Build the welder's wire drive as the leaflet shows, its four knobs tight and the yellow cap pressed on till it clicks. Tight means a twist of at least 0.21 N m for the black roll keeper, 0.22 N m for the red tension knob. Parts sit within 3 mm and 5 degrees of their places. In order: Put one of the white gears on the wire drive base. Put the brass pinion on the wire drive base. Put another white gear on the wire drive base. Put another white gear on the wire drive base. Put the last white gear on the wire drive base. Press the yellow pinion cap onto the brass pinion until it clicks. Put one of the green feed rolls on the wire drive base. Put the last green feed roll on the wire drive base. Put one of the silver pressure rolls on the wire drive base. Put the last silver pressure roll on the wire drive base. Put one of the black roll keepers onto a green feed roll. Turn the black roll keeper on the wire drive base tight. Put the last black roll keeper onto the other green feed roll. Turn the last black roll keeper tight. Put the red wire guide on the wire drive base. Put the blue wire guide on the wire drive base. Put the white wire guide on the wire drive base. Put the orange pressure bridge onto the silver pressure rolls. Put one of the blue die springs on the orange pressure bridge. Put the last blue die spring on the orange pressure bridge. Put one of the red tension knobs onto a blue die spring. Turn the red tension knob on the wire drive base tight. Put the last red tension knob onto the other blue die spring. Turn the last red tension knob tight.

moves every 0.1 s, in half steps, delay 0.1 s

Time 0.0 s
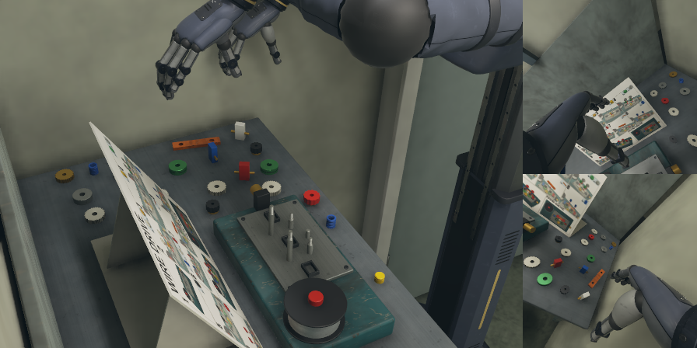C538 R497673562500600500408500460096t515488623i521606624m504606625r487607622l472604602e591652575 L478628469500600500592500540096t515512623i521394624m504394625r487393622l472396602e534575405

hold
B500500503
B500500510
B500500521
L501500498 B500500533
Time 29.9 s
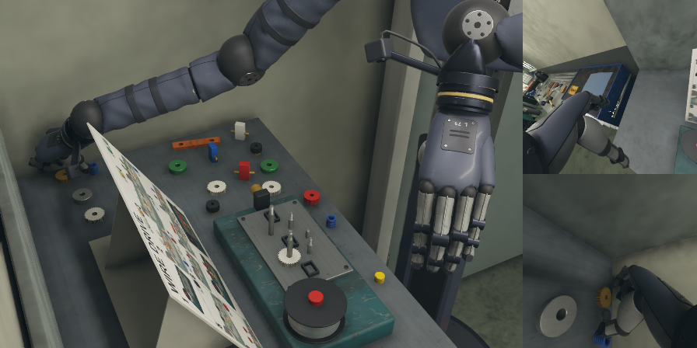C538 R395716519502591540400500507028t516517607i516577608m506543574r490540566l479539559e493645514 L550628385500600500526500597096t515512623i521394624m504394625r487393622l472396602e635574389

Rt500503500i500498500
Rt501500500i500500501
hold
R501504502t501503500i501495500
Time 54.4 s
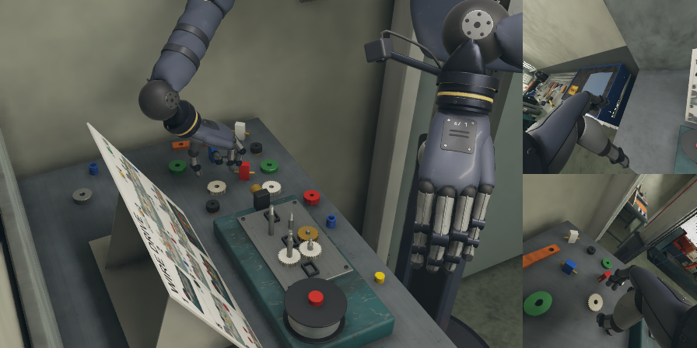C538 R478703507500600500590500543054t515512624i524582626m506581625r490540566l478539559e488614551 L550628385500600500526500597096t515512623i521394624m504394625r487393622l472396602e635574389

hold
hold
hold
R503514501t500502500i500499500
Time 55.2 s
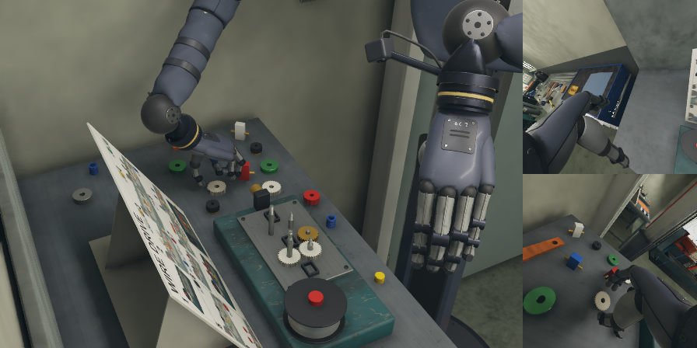C538 R478710507500600500590500543048t515517624i523579626m506579625r490540565l479539559e488618548 L550628385500600500526500597096t515512623i521394624m504394625r487393622l472396602e635574389

R503518501t500504500r501500500
R502508499t500510499i499494499m500495499r500500498l500500498
Rt500503500i500497500m500498500r499500500l500499500
Rt500501500i500496500m500497500r500500501
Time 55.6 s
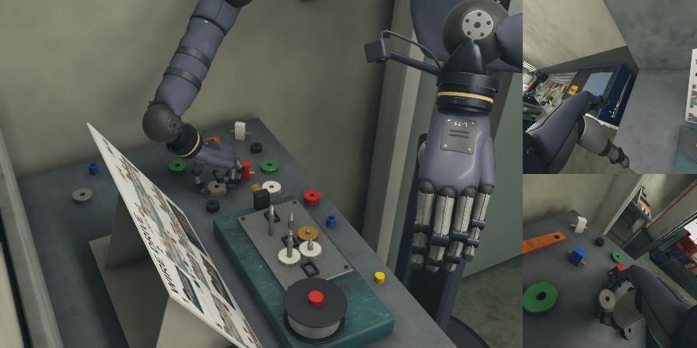C538 R478714507500600500590500544040t515521624i523576625m506576625r491540565l479539559e488620547 L550628385500600500526500597096t515512623i521394624m504394625r487393622l472396602e635574389

Rt500502500i500496500m500496500l500500501
Ri500495500
Rt500503500i500495500m500496500
Rt500499500i500499500m500500501
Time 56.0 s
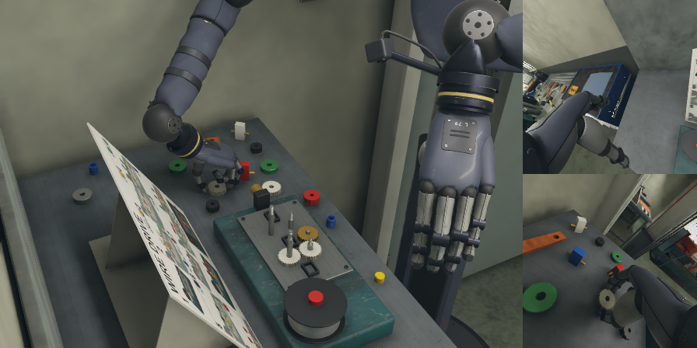C538 R478714507500600500590500544034t515523624i523572625m506572625r490540566l479539559e488620547 L550628385500600500526500597096t515512623i521394624m504394625r487393622l472396602e635574389

R500502500t500507499i500497499m500498499r500500499l500500499
Rt501514497i499494498m500495498r500500497l500500497
Rt502518496i499492498m500493497l501500497
Rr500500497
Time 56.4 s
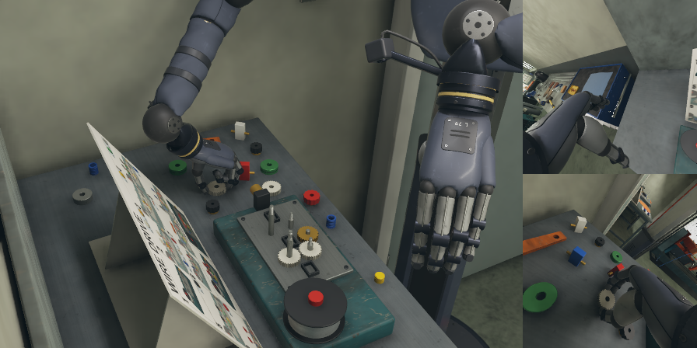C538 R478714507500600500590500544032t515524624i524570625m506571625r491540565l479539558e488620547 L550628385500600500526500597096t515512623i521394624m504394625r487393622l472396602e635574389

Ri499492498m500492498r500500497l501501498
Rl500500498
Rr499500497l500500498
Rr499500497l500500498
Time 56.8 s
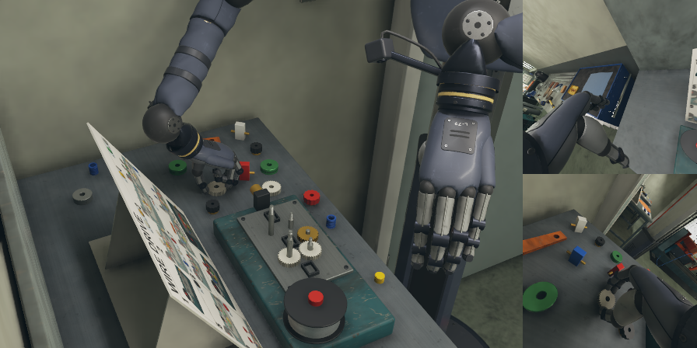C538 R478714507500600500590500544031t515524624i523570625m506570625r491540561l479540555e488620547 L550628385500600500526500597096t515512623i521394624m504394625r487393622l472396602e635574389

R501498502
R501484502r500501497l500501498
R500464500
R502442495
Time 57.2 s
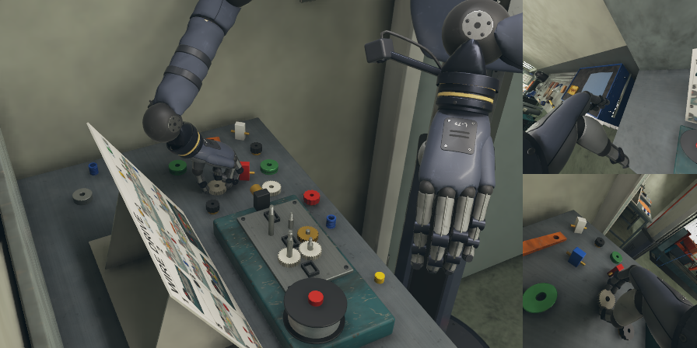C538 R478713507500600500590500544031t515524624i523570625m506570625r490540558l479540553e488620548 L550628385500600500526500597096t515512623i521394624m504394625r487393622l472396602e635574389

R509428490500498500500t501517496r500501499l500501499
R518418480500492500500
R527412470500488500500
R537412457500486500500r500502499
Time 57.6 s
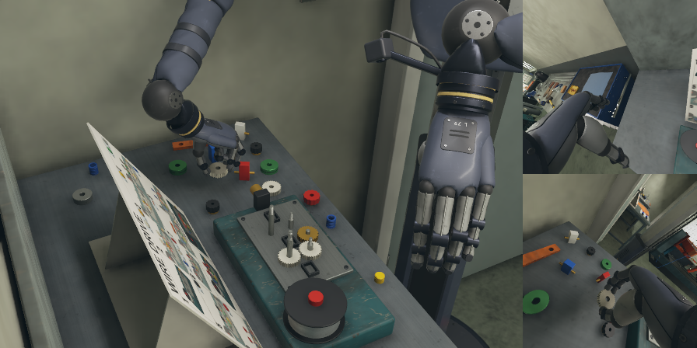C538 R480699505500600500589500546031t515524624i523570625m506570625r490541557l478541551e487612552 L550628385500600500526500597096t515512623i521394624m504394625r487393622l472396602e635574389

R544420448500482500500
R552430441502478499500
R559442432502476499500
R563458426500476500500
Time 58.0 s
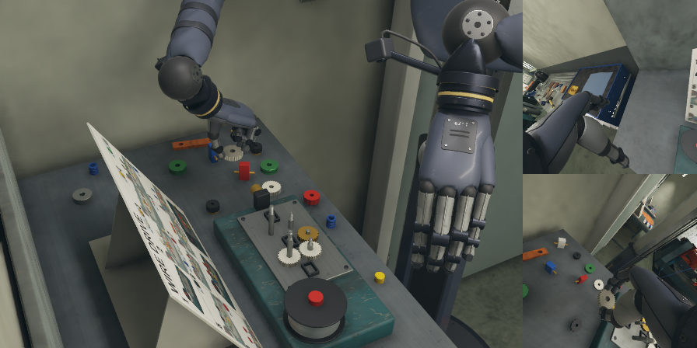C538 R489682495499600500582501558031t515524624i523570625m506570625r490543556l478541551e482608549 L550628385500600500526500597096t515512623i521394624m504394625r487393622l472396602e635574389

R567472424499474498500
R560490433499476498500
R547502445499482498500e472522423
R543510451499484498500e503562441
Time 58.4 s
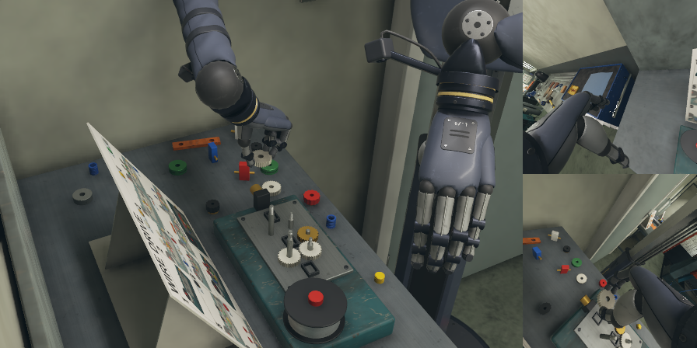C538 R502675480499600501570500572031t515524624i523570625m506570625r490543556l478541551e470606532 L550628385500600500526500597096t515512623i521394624m504394625r487393622l472396602e635574389

R546526448499482498500e514580437
R548542447499482498500e514570426
R538550455497486499500e512552437
R524550469497490499500e514538460
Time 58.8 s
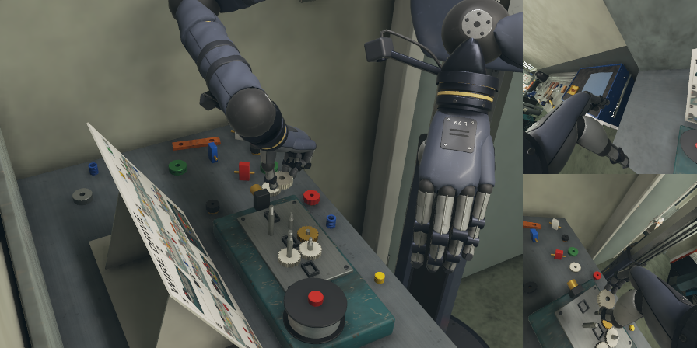C538 R511679471500600501561500579031t515524624i523570625m506570625r490543556l478541551e472620518 L550628385500600500526500597096t515512623i521394624m504394625r487393622l472396602e635574389

R514542486500494500500
R506530498
R501516502
hold
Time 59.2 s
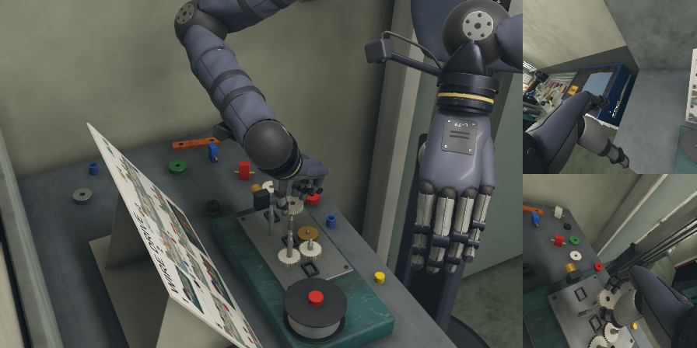C538 R515690465500600501556500583031t515524624i523570625m506570625r490543556l478541551e475627512 L550628385500600500526500597096t515512623i521394624m504394625r487393622l472396602e635574389

hold
hold
hold
hold
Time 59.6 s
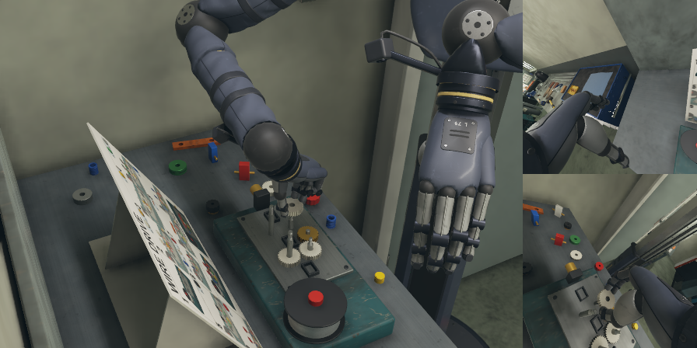C538 R515690465500600500556500583031t515524624i523570625m506570625r490543556l478541551e475627512 L550628385500600500526500597096t515512623i521394624m504394625r487393622l472396602e635574389

R501502502
R500506500
R500508500
R500508500
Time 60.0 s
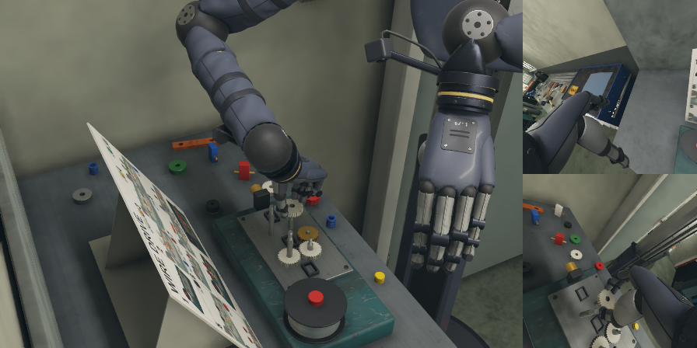C538 R515691465500600500556500583031t515524624i523570625m506570625r490543556l478541551e475627512 L550628385500600500526500597096t515512623i521394624m504394625r487393622l472396602e635574389

R500510500
R500510500
R500510500
R501510502
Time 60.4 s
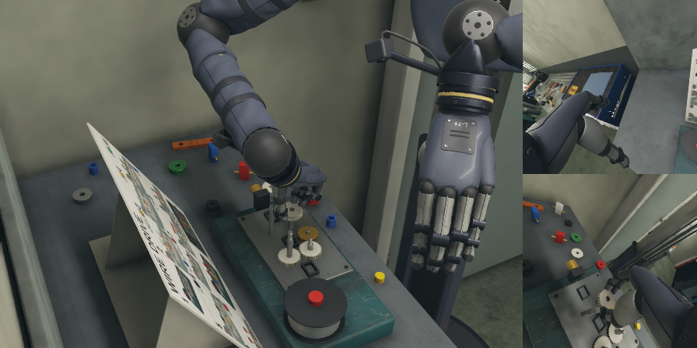C538 R515693465500600500556500583031t515524624i523570625m506570625r490543556l478541551e476628512 L550628385500600500526500597096t515512623i521394624m504394625r487393622l472396602e635574389

R500510500
R500510500
R502510499
R502510499
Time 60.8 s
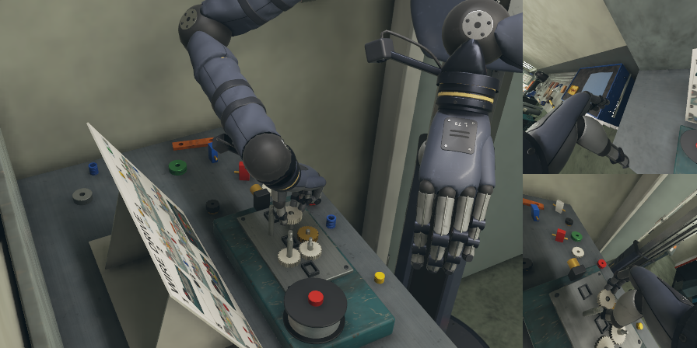C538 R515695465500600500556500583031t515524624i523570625m506570625r490543556l478541551e476629512 L550628385500600500526500597096t515512623i521394624m504394625r487393622l472396602e635574389

R500510500
R500510500
R500510500
R500510500
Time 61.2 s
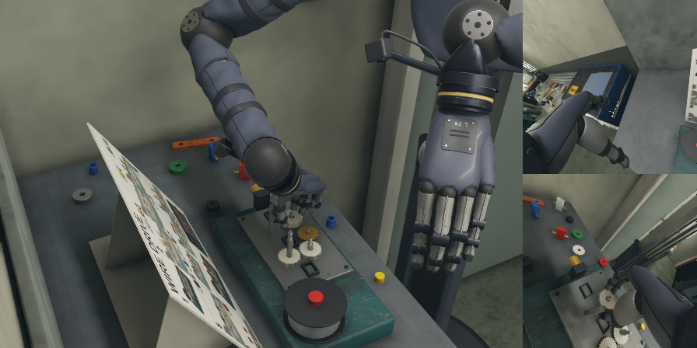C538 R515698465500600500556500583031t515524624i523570625m506570625r490543556l478541551e477630512 L550628385500600500526500597096t515512623i521394624m504394625r487393622l472396602e635574389

R500510500
R500510500
R500510500
R502510499t502514496i500494499m499493498
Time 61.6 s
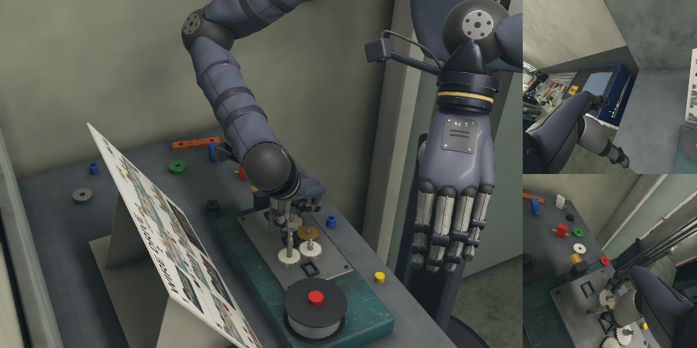C538 R515700465500600500556500583031t515525624i523570625m506570625r490543556l478541551e478630511 L550628385500600500526500597096t515512623i521394624m504394625r487393622l472396602e635574389

R502506499t501506499i500498500m500497499
Rt500499500i500501500m500501500
R500500500t499498500i499502500m500502500
Rt499497500i500503500m500503500
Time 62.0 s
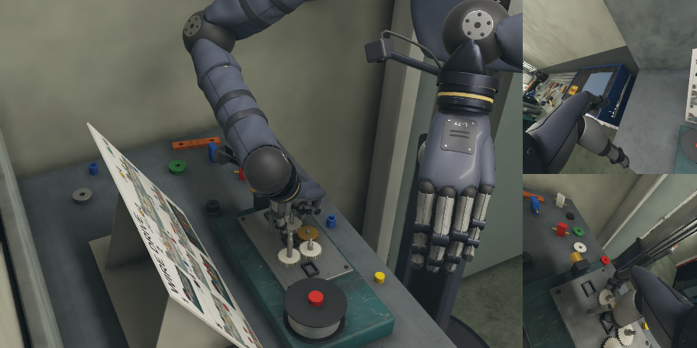C538 R515701465500600500556500583033t516523624i524571625m506572625r490543556l478541551e478631511 L550628385500600500526500597096t515512623i521394624m504394625r487393622l472396602e635574389

Rt500497500i500503500m500503500
Rt500497500
Rt500497500i500500499r500499501l500500501
Rt500497500i500499500
Rt499497500r500500501
Rt499497500
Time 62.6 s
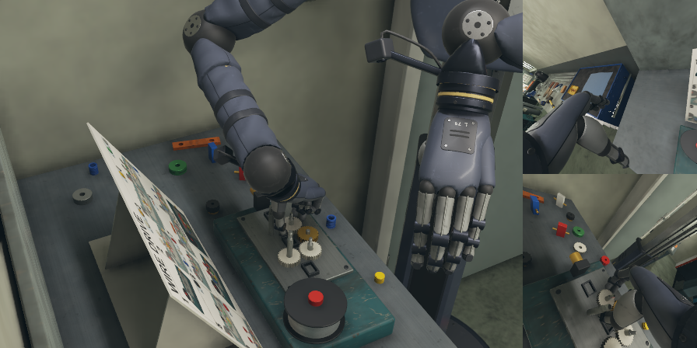C538 R515701465500600500556500583040t516520624i524574625m506575625r490542557l478541552e478631511 L550628385500600500526500597096t515512623i521394624m504394625r487393622l472396602e635574389

Rt499497500
hold
R500498500
R500486500
R500468500t498495500i500503500m500502500r500499501l500499501
R501450502500498500500t499494500i500507500m500506500r500499502l501498503
R498436507i500507500r500497504l500500503
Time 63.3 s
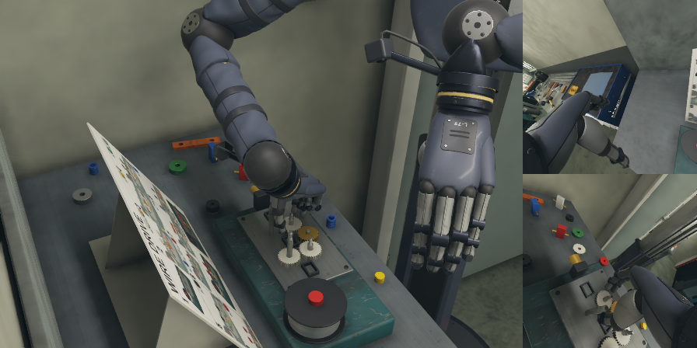C538 R515698465500600500556500583043t515516624i524574625m506575625r490542557l478541552e477630512 L550628385500600500526500597096t515512623i521394624m504394625r487393622l472396602e635574389

R496432523500492500500t501498500r500499506l500500503
R492436544500484500500l500500503
R488452567500476500500
R484470586502470499500r500500502
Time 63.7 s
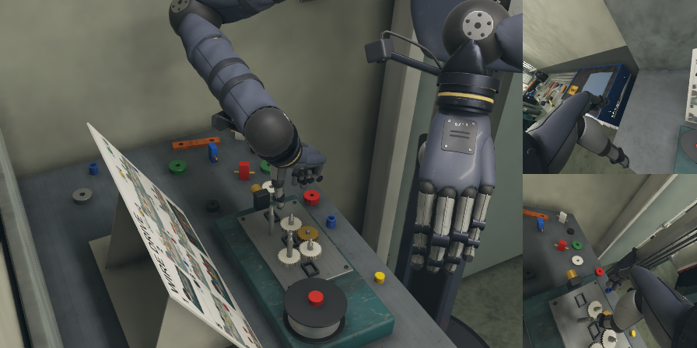C538 R514684470499600500551501586054t515512624i524581625m506581625r490541563l478540556e471620514 L550628385500600500526500597096t515512623i521394624m504394625r487393622l472396602e635574389

R484494595502466499500l500500501
R482516595500466500500r500500502l500500501
R482538591500468500500l501499502
R485556581502470499500
